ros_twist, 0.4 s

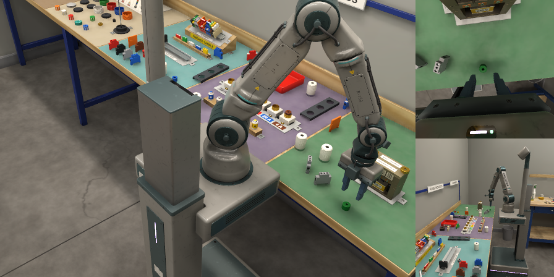R 294 -300 80, 1 -1 -100, -3 -100 1, 40. Base. Camera -634 -677 968, 53 58 -62, 75 -66 3

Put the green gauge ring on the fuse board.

twist: {linear: {x: 0.002, y: 0.012, z: -0.075}, angular: {x: 0.00, y: 0.00, z: 0.00}}
gripper: {position: 0.040}
cmd_vel: {linear: {x: 0.000, y: 0.000}, angular: {z: 0.000}}
